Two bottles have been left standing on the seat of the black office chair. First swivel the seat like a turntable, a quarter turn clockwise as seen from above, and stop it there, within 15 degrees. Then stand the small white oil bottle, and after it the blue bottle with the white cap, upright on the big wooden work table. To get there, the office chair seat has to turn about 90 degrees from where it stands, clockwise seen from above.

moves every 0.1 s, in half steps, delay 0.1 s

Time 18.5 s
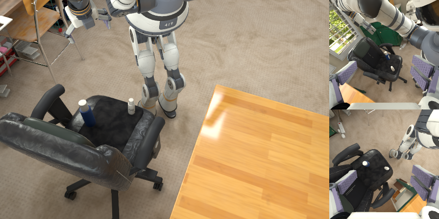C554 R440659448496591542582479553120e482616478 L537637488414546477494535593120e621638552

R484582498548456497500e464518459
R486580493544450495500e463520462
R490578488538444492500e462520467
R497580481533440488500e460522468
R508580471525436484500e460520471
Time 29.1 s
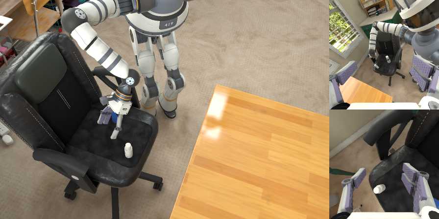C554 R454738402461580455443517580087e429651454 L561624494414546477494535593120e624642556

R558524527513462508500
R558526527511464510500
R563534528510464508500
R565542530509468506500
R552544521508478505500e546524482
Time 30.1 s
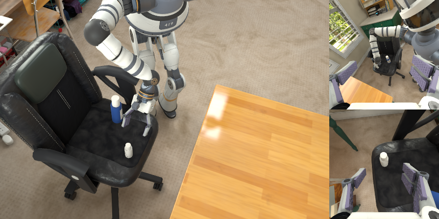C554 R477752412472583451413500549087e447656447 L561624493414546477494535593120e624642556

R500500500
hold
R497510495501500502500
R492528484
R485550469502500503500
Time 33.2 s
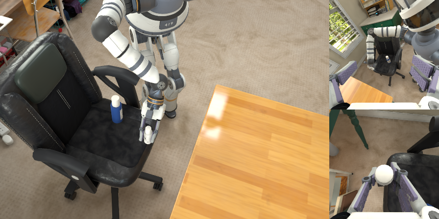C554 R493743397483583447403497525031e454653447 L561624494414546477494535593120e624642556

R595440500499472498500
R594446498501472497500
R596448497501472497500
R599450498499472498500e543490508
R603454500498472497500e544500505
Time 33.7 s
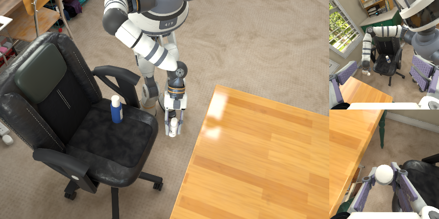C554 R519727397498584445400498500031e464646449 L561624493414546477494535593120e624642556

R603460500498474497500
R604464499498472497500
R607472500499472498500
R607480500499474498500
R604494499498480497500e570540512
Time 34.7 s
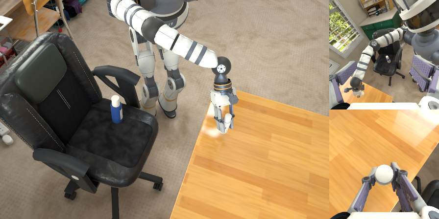C554 R566721397519583448406500467031e496659456 L561624494414546477494535593120e624643555

hold
hold
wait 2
R499500498
R498502497
hold
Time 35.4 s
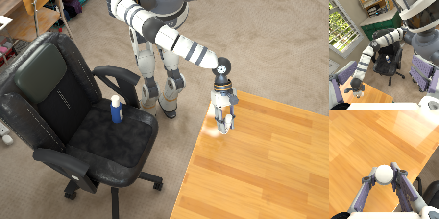C554 R566722397519583447406500467031e496659457 L561624494414546477494535593120e624643555

R500500500
hold
hold
R500514500
R500528500
R500532500
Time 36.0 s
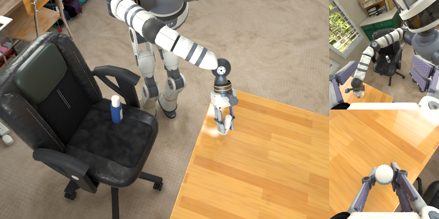C554 R566724397519583447406500467031e496660457 L561624494414546477494535593120e624643555

R500528500
R500524500
R500520500500498500540
R500510500500500500540
R500504500500500500540
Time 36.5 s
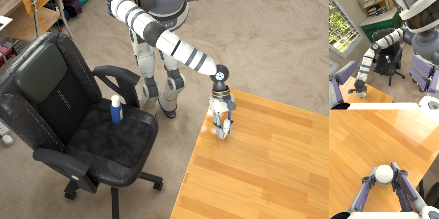C554 R566730397519583447406500466031e497664456 L561624494414546477494535593120e624643555

R500504500501500502540
R500504500500500500540
R500500500500500500536
hold
hold
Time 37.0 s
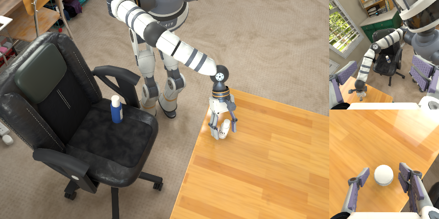C554 R566731397519583447406500466071e497664457 L561624494414546477494535593120e624643555

hold
hold
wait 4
R501498502
hold
hold
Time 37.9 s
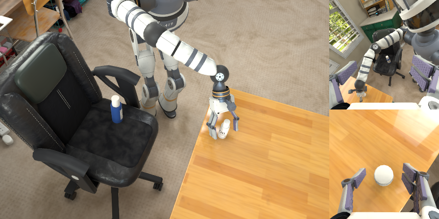C554 R566731397519583447406500466087e497664457 L561624494414546477494535593120e624643555

hold
R493486519500500500512
R486470538e468454492
R477456556
R469456563500502500500
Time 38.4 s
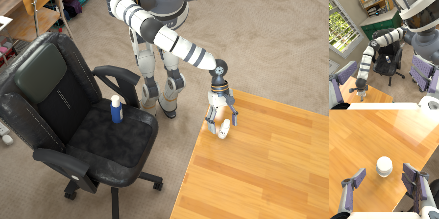C554 R564726402519583447406500466087e494659456 L561624494414546477494535593120e624643555

R445472566501510502500
R425486561501520502500e453442502
R418500550501530502500e463460502
R423506543502538503500e479474504
R430508536502540503500
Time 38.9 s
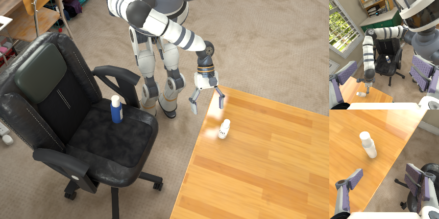C554 R548721418511582444402500482099e483642456 L561624494414546477494535593120e624643556

R431508533501542502500
R432510532501542502500
R432512532501542502500
R432514532501540502500
R432514532499540503500
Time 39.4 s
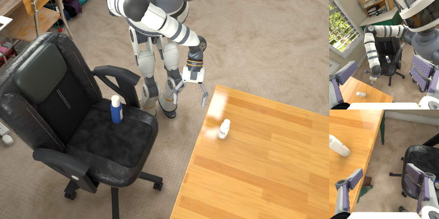C554 R530723426490582444402501518099e481638458 L561624494414546477494535593120e624642556

R433512529499540503500e493500497
R434514531501540502500
R431516530501542502500
R431516530500542504500
R433516529499540503500
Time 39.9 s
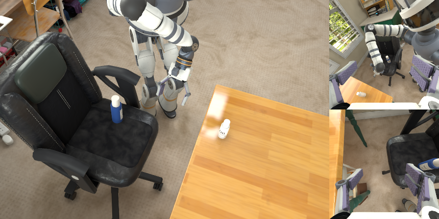C554 R513727434471582451414500551099e478636457 L561624494414546477494535593120e624642556

R431516530501540502500e483506492
R431518530501542502500e478510488
R433518529501542502500
R433518529499540503500
R435520528499540503500
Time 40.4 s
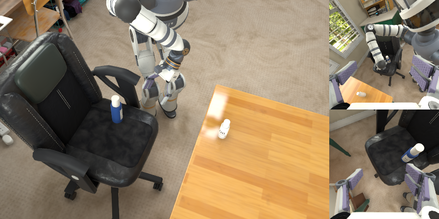C554 R495731442455582464438500578099e474637456 L561624494414546477494535593120e624643556

R433522529501540502500
R430524528501540502500e464514485
R423528528500536500500e457516485
R419534529500532500500e452518485
R431534523501520502500
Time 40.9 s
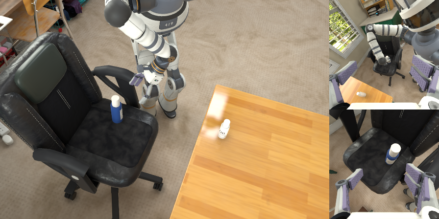C554 R476738449445581481468500595099e466640452 L561624494414546477494535593120e624642556

R454528513501510502500
R477516505
hold
R500500500
hold
R498504501
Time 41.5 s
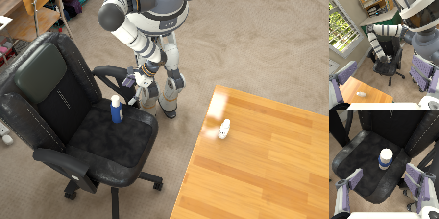C554 R468743452443581485475500597099e460643451 L561624494414546477494535593120e624642556

R491520504495500503500
R481540503492500505500
R463562498490500507500e520550483
R449576490492500505500e505562478
R443578485e491560482
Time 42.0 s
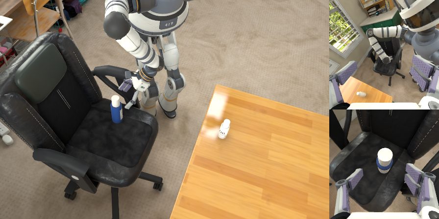C554 R462753452440578481475504597099e464649448 L561624494414546477494535593120e624642556

R447570484500498500460e481550486
R458552487500498500460e482538490
R469536489499500498460e482526495
R482520495
R496506498500500500460
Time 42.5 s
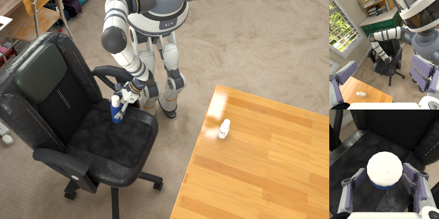C554 R451768448439577480475505597075e461662445 L561624494414546477494535593120e624643556

R501500502500500500460
R501498502500500500490
R500498500500500500490
R500498500500500500490
R500500500
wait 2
R500478500
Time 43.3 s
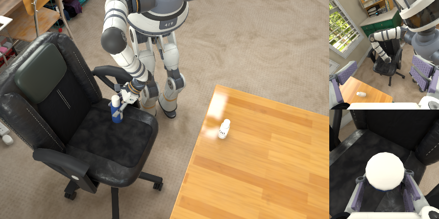C554 R450768448439577480475505597050e461663445 L561624494414546477494535593120e624642556

R504456500500498500500
R527438497500496500500
R551432493501492502500e516450514
R574430490501482502500e530452516
R587436487501470502500
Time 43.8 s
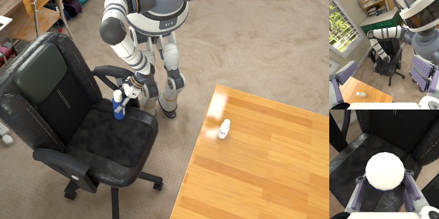C554 R456757448440577478472505596050e461653447 L561624494414546477494535593120e624642556

R583448489501464502500
R579450489501462502500
R574456490503460501500
R573460491503460501500e526468521
R574460490502460499500e520474520
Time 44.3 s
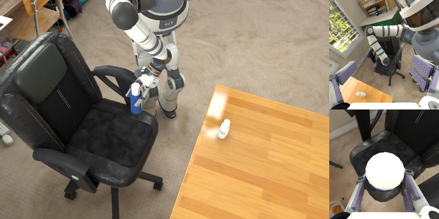C554 R477742445449577462443503582050e472641453 L561624494414546477494535593120e624642556

R574460490500460500500e521474522
R575460487500460500500e519474521
R574464490503460501500
R576464489503462501500
R574464490500462500500
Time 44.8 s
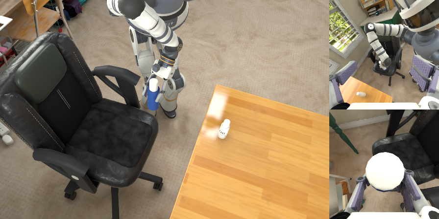C554 R497732442465578447417501556050e477634458 L561624494414546477494535593120e624642556

R577464490500460500500
R577466490502460499500e502486511
R577468490502460499500e500490507
R579468489502460499500e500490507
R580468491502458499500e500492507
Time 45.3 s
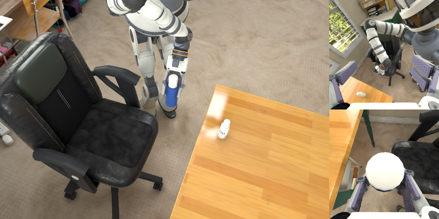C554 R517723440485578440403500524050e479630462 L561624494414546477494535593120e624642556

R578468492502460499500e500496504
R577470490502460499500
R579472489502460499500
R582474490502460499500
R583474492502460499500
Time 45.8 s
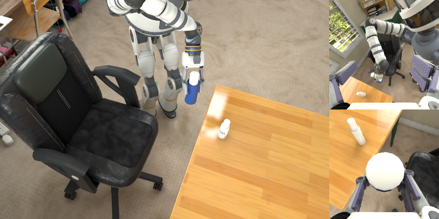C554 R538715437507580440401499487050e480629464 L561624494414546477494535593120e624642556

R583476492502458499500e507514493
R583478492502458499500e510520489
R586482490502460499500e517524489
R595484489501462497500e528530491
R602494489501468497500e544542495
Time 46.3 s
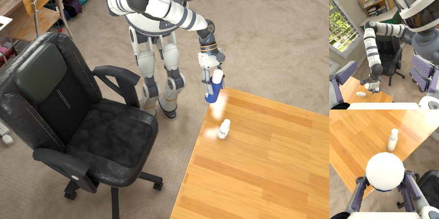C554 R560709435527581448412499453050e484632462 L561624494414546477494535593120e624642556

R602504489501474497500
R583514492499484498500
R555520493499492498500
R527516497
hold
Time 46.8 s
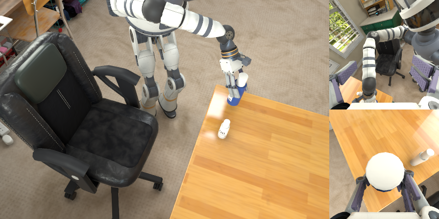C554 R583711433536581455423499436050e497644463 L561624494414546477494535593120e624642556

hold
hold
R500500500
hold
R500508500
R500520500
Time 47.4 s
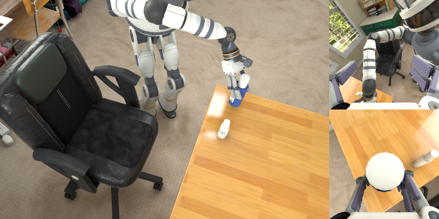C554 R584712433537581455423500436050e498644463 L561624494414546477494535593120e624642556

R500530500
R500532500
R500528500
R498522501
R498514501500500500540
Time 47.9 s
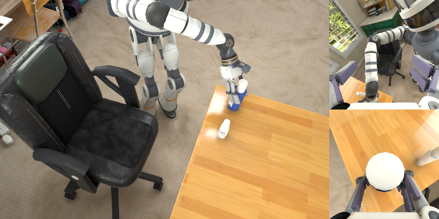C554 R584719432537581455423500436050e500648463 L561624493414546477494535593120e624642556

R500506500500500500540
R500504500500500500540
R500504500500500500540
R500502500500500500540
R500500500500500500523
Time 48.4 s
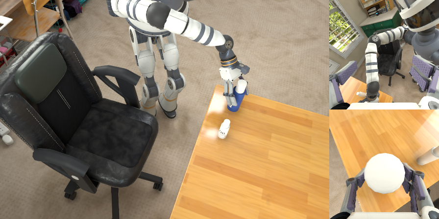C554 R584721433537581455423500436088e500648463 L561624493414546477494535593120e624642556

hold
hold
hold
hold
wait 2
R488484515e486484497
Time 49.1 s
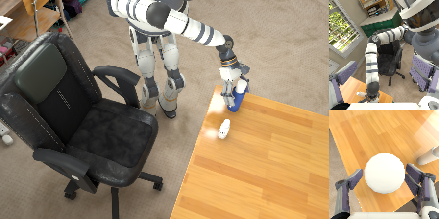C554 R584721433537581455423500436099e500648463 L561624494414546477494535593120e624642556

R473468532e472464497
R459450550
R448442563
R444434567
R447438565e454440518
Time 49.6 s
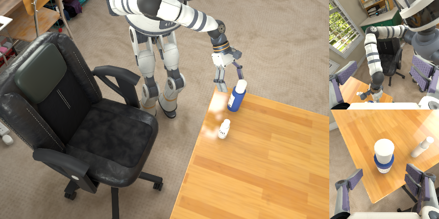C554 R574710444538580454423500436099e492637464 L561624494414546477494535593120e624642556

R457450554e462456515
R469466537e474472512
R484482520
hold
hold
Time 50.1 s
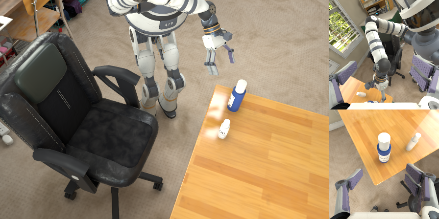C554 R566700454538580454423500436099e484626468 L561624494414546477494535593120e624642556

hold
R498500501
hold
hold
hold
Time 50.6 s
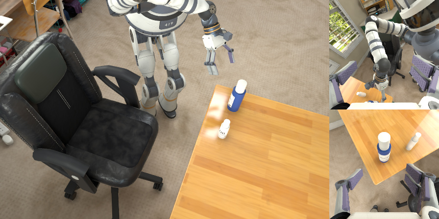C554 R566700454538581455423500436099e484626468 L561624494414546477494535593120e624642556

hold
hold
hold
hold
hold
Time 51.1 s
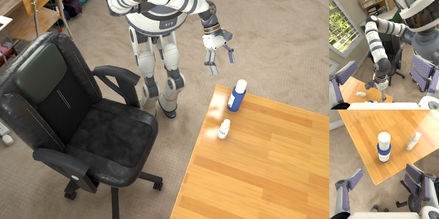C554 R566700454537581455423500436099e484626468 L561624494414546477494535593120e624642556

hold
hold
hold
hold
hold
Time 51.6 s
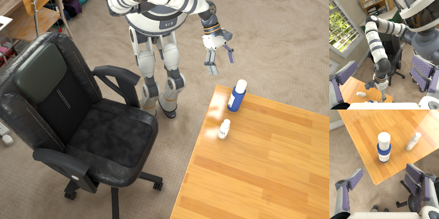C554 R566700454537581455423500436099e484626468 L561624494414546477494535593120e624642556

done
